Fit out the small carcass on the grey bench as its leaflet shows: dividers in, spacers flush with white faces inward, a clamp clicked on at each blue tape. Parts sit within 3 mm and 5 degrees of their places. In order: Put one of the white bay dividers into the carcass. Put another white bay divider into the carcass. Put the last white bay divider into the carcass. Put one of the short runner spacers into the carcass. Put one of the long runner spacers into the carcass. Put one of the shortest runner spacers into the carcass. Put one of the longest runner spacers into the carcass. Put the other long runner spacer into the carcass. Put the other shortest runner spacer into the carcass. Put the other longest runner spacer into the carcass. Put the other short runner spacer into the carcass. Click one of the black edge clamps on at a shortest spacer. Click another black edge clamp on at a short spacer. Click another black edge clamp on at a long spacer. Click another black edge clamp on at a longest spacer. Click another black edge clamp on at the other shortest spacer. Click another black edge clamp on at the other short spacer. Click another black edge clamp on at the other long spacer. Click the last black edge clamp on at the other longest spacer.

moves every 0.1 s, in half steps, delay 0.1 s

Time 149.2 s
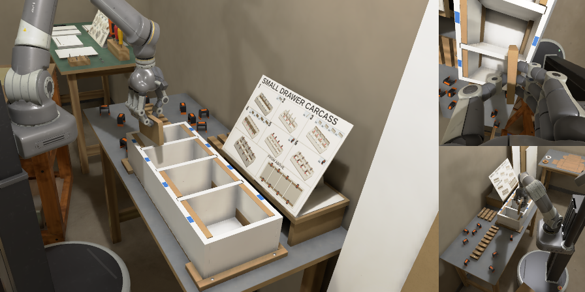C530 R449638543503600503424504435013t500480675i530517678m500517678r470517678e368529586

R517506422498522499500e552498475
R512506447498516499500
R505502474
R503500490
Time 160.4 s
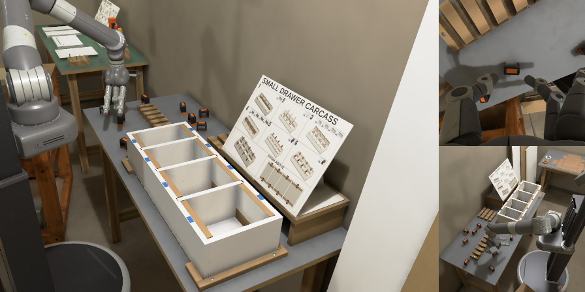C530 R396676649500600497499497400054t500460676i530624657m500537678r470622660e324554608

R500518500
R498538499
R498546499
R501544498t500504500m500496500r500503497
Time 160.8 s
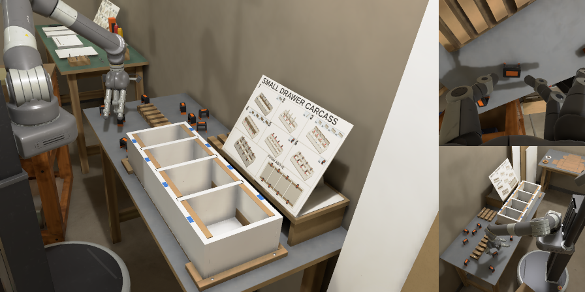C530 R396681649500600497499497400054t500460676i530625657m500537678r470622660e324556610

R501540498t500505500
R501536498m500495500
R498522499t500505500m500496500
Rt500505500m500496500
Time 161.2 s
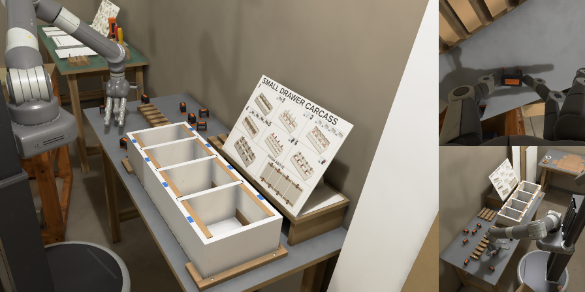C530 R396689649500600497499497400046t500464676i530625657m500533678r470621660e325561614

R500500500t500505500m500496500
R500502500t500501500m500499500
Rt500510497i500498502m500483495r500502498
Rt500520493i500495505m500468488r500498501
Rt500528490i500492507m500458481r500495504
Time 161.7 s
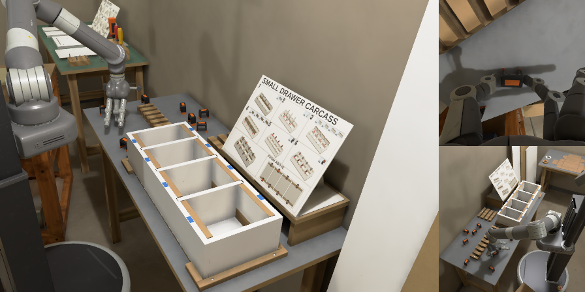C530 R396690649500600497499497400040t500467676i530624657m500530678r470620661e325562614

Rt500527490i500492507r500494505
R500496500t500528489i500492506m500459481r500495504
R502474501i500492506r500496502
R505448497500502500500t500528490i500493505r500496502
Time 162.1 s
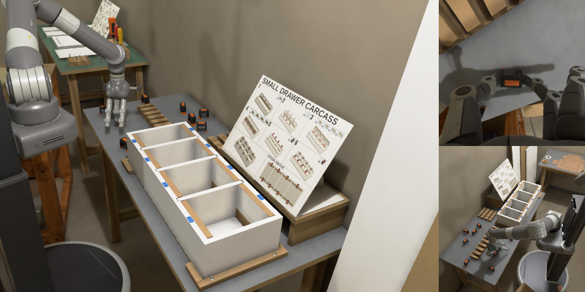C530 R396690649500600497499497400037t500468675i530615665m500529677r470612667e325562614

R519430484500506500500i500493505
R535424470499512502500i500496502m500458481r500502499
R554434454499520502500
R564448445500524500500
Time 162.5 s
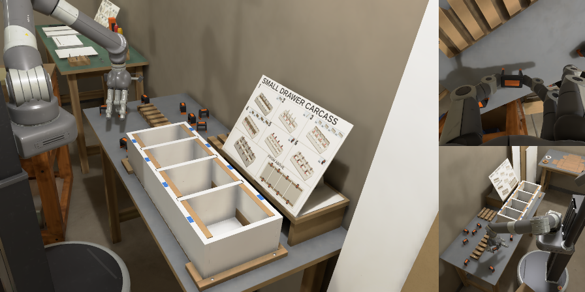C530 R400676646500600498494498400037t500469675i530608671m500529677r470603673e326553609

R569456442500524500500
R570458440498524499500
R572458441498526499500
R572460441498526499500
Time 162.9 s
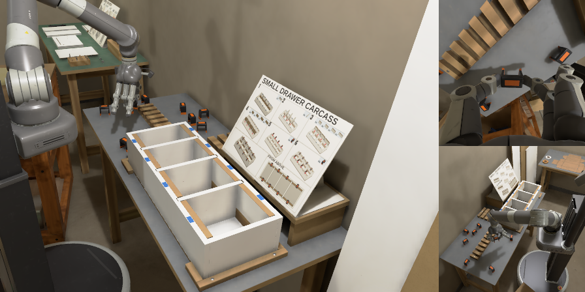C530 R415665633500600498476498403037t500469675i530601675m500529677r470607671e334547606

R572462439499526502500
R572466439500526500500
R575468437498526499500
R572470439498526499500
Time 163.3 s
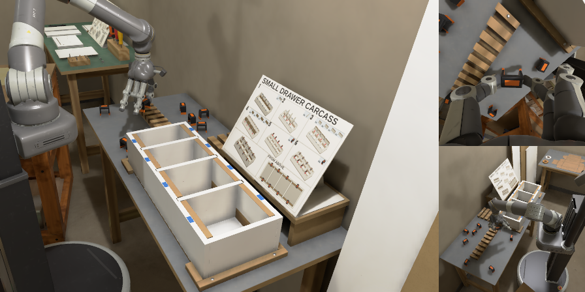C530 R431657619499600498456498410037t500469675i530601675m500529677r470607671e344544606

R575474437500526500500
R575478435500526500500
R577482436498526499500
R577486436498526499500
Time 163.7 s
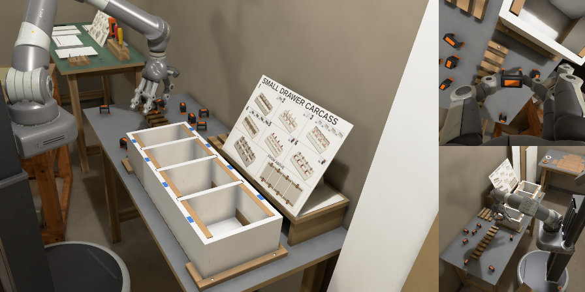C530 R447651605498600499439498421037t500469675i530601675m500529677r470607671e357544606

R577492436501528498500
R578498434501528498500
R575506435501528498500
R572512439500526500500
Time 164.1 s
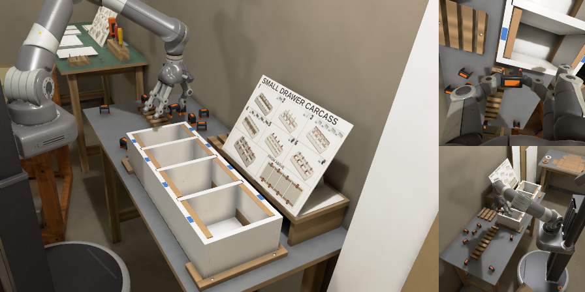C530 R465649591498600498424497436037t500469675i530601675m500529677r470607671e374548607

R557514451498520499500
R538512467499514498500
R519506484
R508500494501502498500
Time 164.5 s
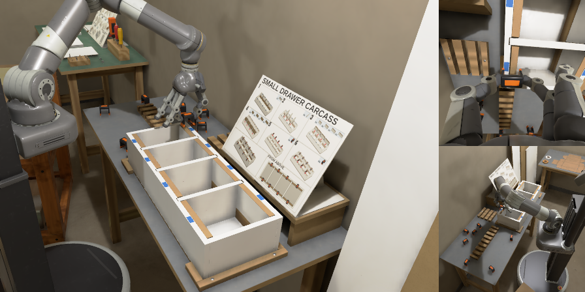C530 R478652580497600498414497449037t500469675i530601675m500529677r470607671e389553607

hold
hold
R500500500
hold
hold
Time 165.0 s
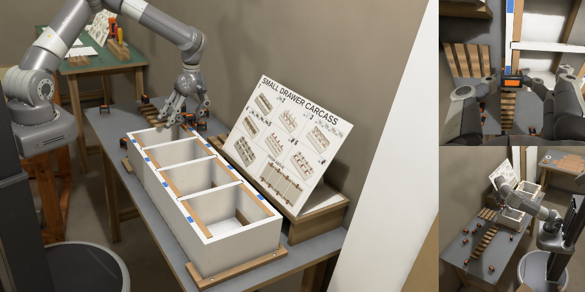C530 R479652579498600498414497450037t500469675i530601675m500529677r470607671e390554607

R498512499
R498524499
R500526500
R500522500
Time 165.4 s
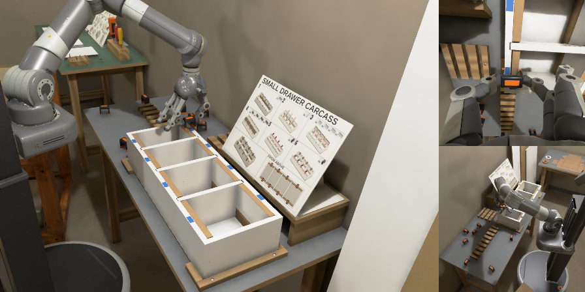C530 R479655579498600498414497450037t500469675i530601675m500529677r470607671e390555608

R500524500
R502528501
R500530500
R500528500
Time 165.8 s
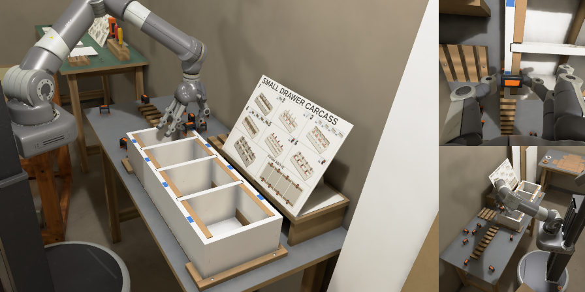C530 R479661579498600498414497450037t500469675i530601675m500529677r470607671e392557609

R500522500
R500516500
R500520500
R500522500
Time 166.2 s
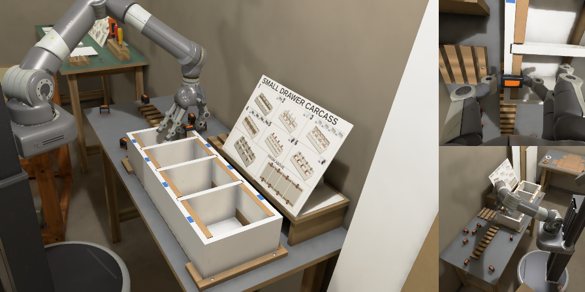C530 R479664579498600499414498450037t500469675i530601675m500529677r470607671e393559610

hold
hold
R500512500
R498504499
R498498499
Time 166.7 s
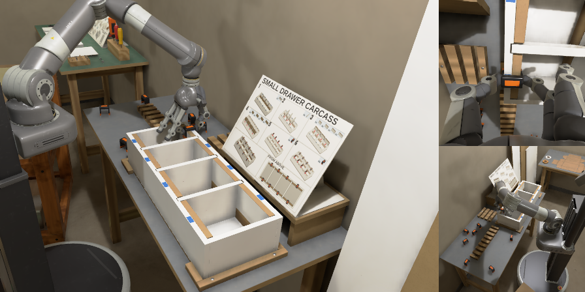C530 R479664579498600499414498450037t500469675i530601675m500529677r470607671e393559610

R500494500
R500494500
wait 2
Rt500515496i500504498m500478493
Rt500500499i500501500m500499500
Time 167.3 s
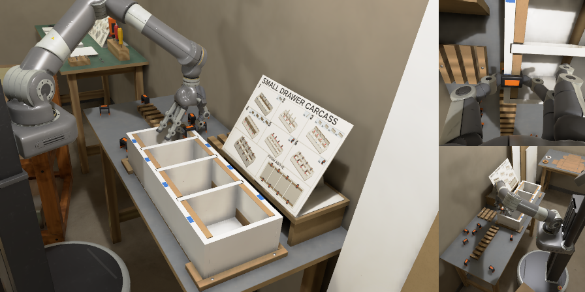C530 R479664579498600498414497450037t500469675i530601675m500529677r470607671e393559610

Rt500499500m500501500
Rt500498500m500502500
Rt500497500m500503500
Rt500495500i500508495m500505500r500505497
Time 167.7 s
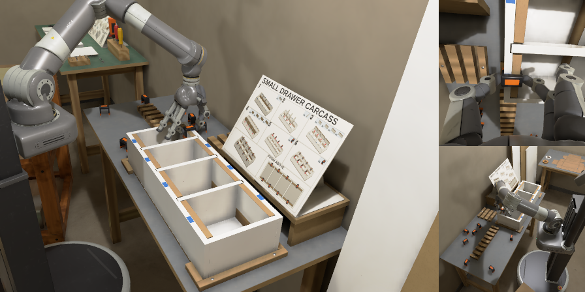C530 R479663579498600498414497450043t500466675i530600675m500532678r470607671e393559610

Rt500495500i500516489r500511492
Ri500513491r500511492
Ri500516488r500511491
Ri500512491r500506495
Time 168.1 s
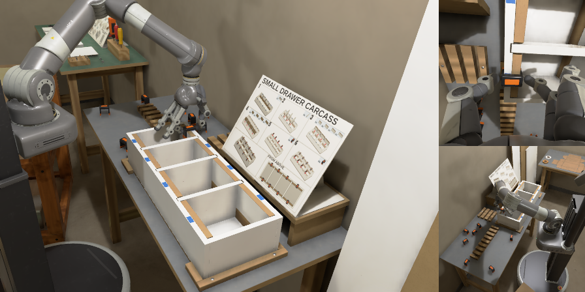C530 R479663579498600498414497450052t500461675i530608670m500536678r470617664e393559610

R500486500i500510493m500501500r500505496
R500460500r500505496
R501446511500502500500i500506495r500504496
R504448532499506502500i500506494
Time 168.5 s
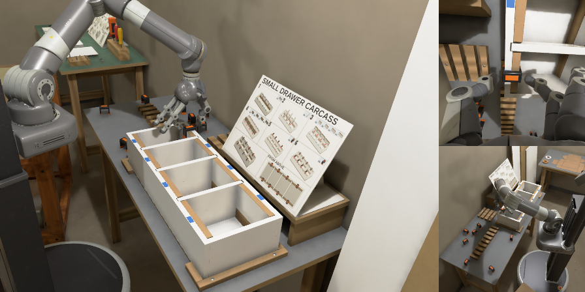C530 R479657579498600499413498450053t500461675i530619662m500537678r470623659e392557609

R509466560499510504500r500503497
R513492584499514504500i500502498
R515510599499516504500i500503497
R516520602499516504500i500503497
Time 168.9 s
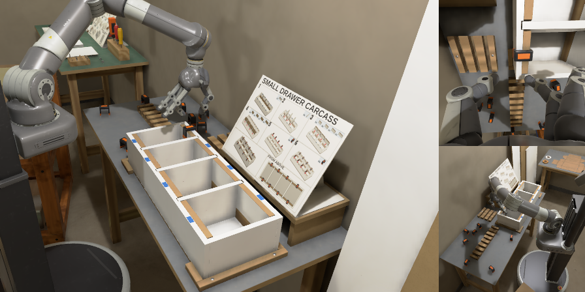C530 R481652594496600498409495458053t500461675i530620661m500537678r470622660e389558611

R515526599499516504500i500505496r500504496
R514532595499514504500
R514540593501514504500i500505496
R515546591501514504500i500504496
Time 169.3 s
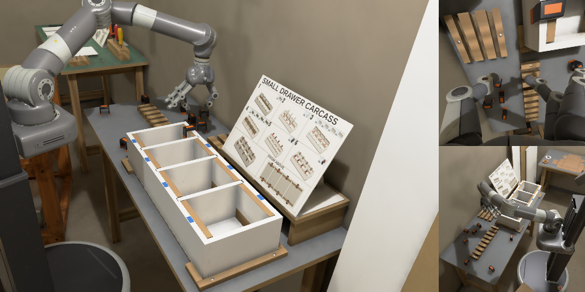C530 R484658616492600497405491469053t500461675i530622659m500537678r470622659e392569617

R514554589501514502500i500502498r500503498
R513560584501514502500
R510554569501512502500e522562510
R510544548502508501500
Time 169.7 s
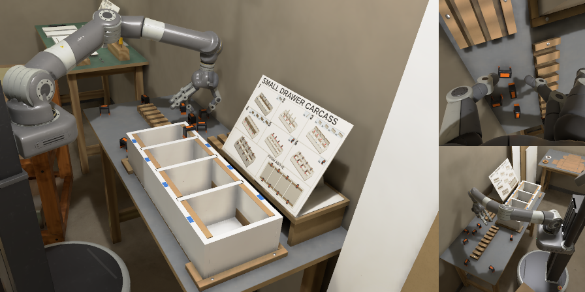C530 R487670636488599497403488480053t500461675i530625657m500537678r470624658e398583620

R505528528
R501512511
R501504502
R502502501
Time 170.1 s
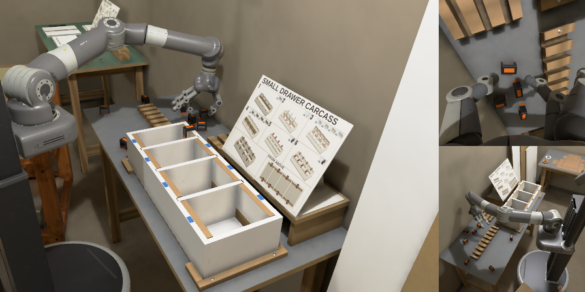C530 R488675641488599498402488482053t500461675i530625657m500537678r470625657e401591621

R502502501
R500500500500502500500
hold
hold
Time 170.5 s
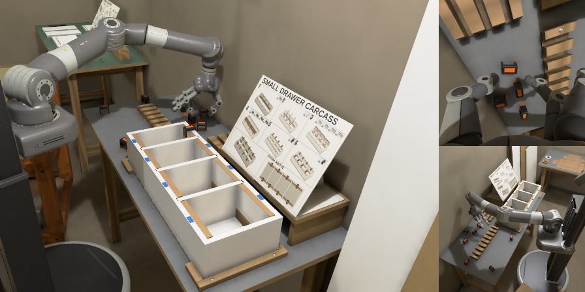C530 R488675641488599498402488483053t500461675i530625657m500537678r470625657e401591621

hold
R500520500
R500540500
R500548500500502500500
R500544500t500503500m500496500
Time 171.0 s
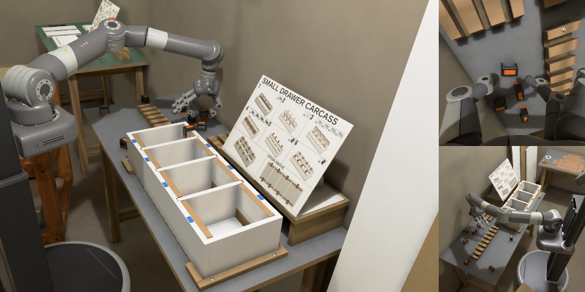C530 R488680641488599498402488483053t500461675i530625657m500537678r470625657e401593622

R499542498t500504500m500495500
R500536500m500495500
R500522500t500504500m500495500
R500506500t500504500m500495500
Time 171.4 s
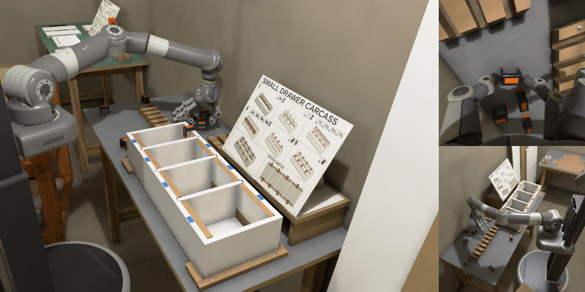C530 R487688641488599498402488484047t500463675i530625657m500534678r470625657e402598622

R500500500t500504500m500495500
R500502500i500499501m500493498r500499501
Rt500514496i500494505m500477492r500494505
Rt500524492i500493506m500462484r500493506
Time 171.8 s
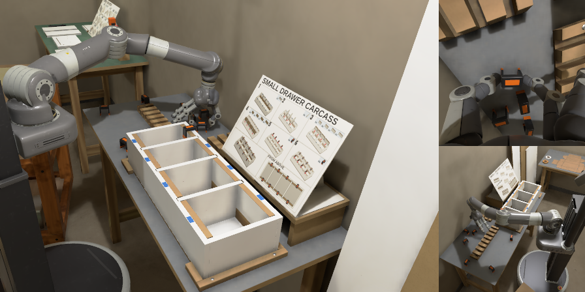C530 R488690641488599498402488484041t500466676i530625657m500530678r470624657e402599622

Rt500528490i500493506m500459481r500492506
Rt500529489i500492506m500459481r500492506
R500496500i500492506r500492506
R500474500i500492506r500492505
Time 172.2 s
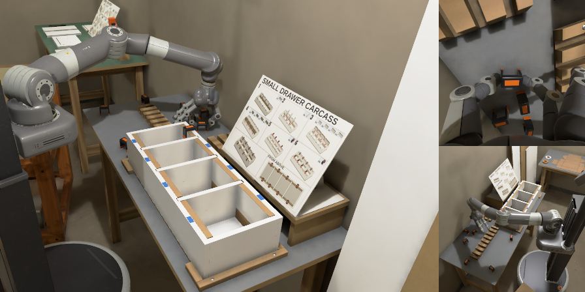C530 R488690641488599498402488484037t500467675i530618663m500528677r470617663e402599623

R499446496t500528490i500492505r500492505
R500424485500498500500i500492505r500492505
R501412471500496500500i500493504r500492505
R505412452499496502500i500493504r500492505
